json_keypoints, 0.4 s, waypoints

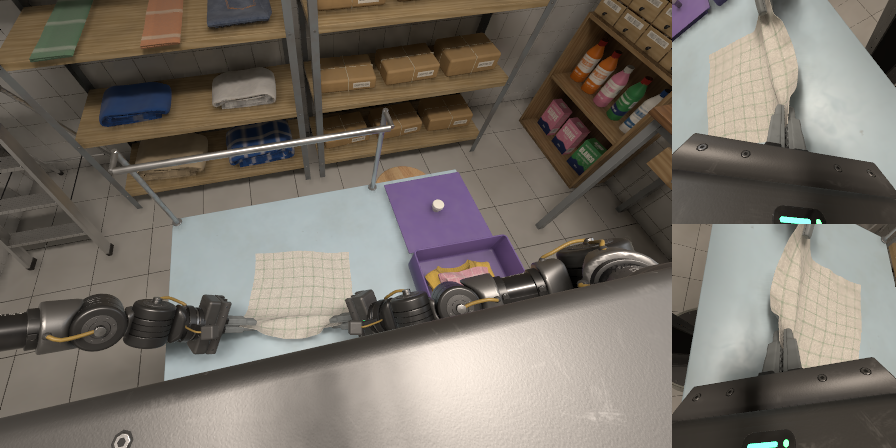R 271 -48 66, 23 66 -72, 87 18 45, 2. L 307 150 67, -1 -70 -72, -76 47 -45, 2. Base. Head -12 60. Camera 116 -14 796, 49 -10 -87, -21 -98 0
{"right": {"points": [242.9, -127.2, 151.9, 261.1, -50.2, 61.0, 280.2, -46.2, 70.8]}, "left": {"points": [307.5, 234.1, 152.7, 298.2, 155.4, 61.9, 314.8, 145.1, 71.7]}, "base": [0.0, 0.0, 0.000], "head": [-0.209, 1.047]}

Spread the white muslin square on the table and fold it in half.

{"right": {"points": [219.5, -118.8, 129.3, 230.5, -45.3, 34.3, 251.8, -40.7, 43.3]}, "left": {"points": [282.9, 234.1, 130.2, 268.0, 161.3, 35.3, 285.8, 150.0, 43.9]}, "head": [-0.212, 1.046]}
